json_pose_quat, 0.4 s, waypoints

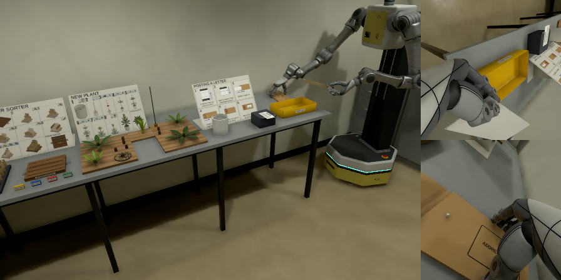R 764 -102 773, 3 -6 -100, 99 14 2, 104, tips 8 -13 131, 24 113 135, 6 113 135, -12 111 131. L 540 254 937, 73 -67 8, -39 -32 86, 0, tips 18 -45 133, 25 -59 134, 7 -58 134, -11 -70 130. Base. Camera 1546 1955 1530, -9 -88 -47, -99 13 -5
{"right": {"position": [0.764, -0.102, 0.773], "rotation": [0.031, 0.655, 0.755, -0.010], "gripper": 0.104, "thumb": [0.008, -0.013, 0.131], "index": [0.024, 0.113, 0.135], "middle": [0.006, 0.113, 0.135], "ring": [-0.012, 0.111, 0.131]}, "left": {"position": [0.540, 0.254, 0.937], "rotation": [0.573, 0.670, 0.102, 0.461], "gripper": 0.000, "thumb": [0.018, -0.045, 0.133], "index": [0.025, -0.059, 0.134], "middle": [0.007, -0.058, 0.134], "ring": [-0.011, -0.070, 0.130]}, "base": [0.000, 0.000, 0.000]}

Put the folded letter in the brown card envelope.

{"right": {"position": [0.752, -0.107, 0.770], "rotation": [0.026, 0.545, 0.838, -0.008], "gripper": 0.095, "thumb": [0.005, -0.004, 0.132], "index": [0.024, 0.103, 0.138], "middle": [0.006, 0.110, 0.135], "ring": [-0.011, 0.107, 0.132]}, "left": {"rotation": [0.572, 0.671, 0.102, 0.461], "thumb": [0.021, -0.059, 0.127], "index": [0.023, -0.048, 0.130], "middle": [0.006, -0.051, 0.130], "ring": [-0.011, -0.071, 0.130]}}
